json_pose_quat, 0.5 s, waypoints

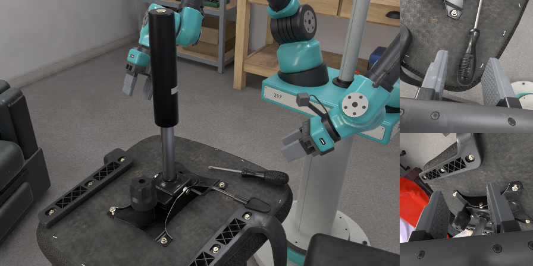R 713 -260 973, 48 -1 -88, -86 21 -47, 49. L 579 132 904, 44 -66 -60, -87 -48 -11, 44. Camera 1319 519 1450, -63 -57 -53, -67 74 0
{"right": {"position": [0.713, -0.260, 0.973], "rotation": [0.189, -0.608, 0.754, -0.159], "gripper": 0.049}, "left": {"position": [0.579, 0.132, 0.904], "rotation": [0.184, 0.759, -0.476, 0.405], "gripper": 0.044}}

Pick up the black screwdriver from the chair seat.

{"left": {"position": [0.595, 0.083, 0.893], "rotation": [-0.073, 0.809, -0.530, 0.243]}}
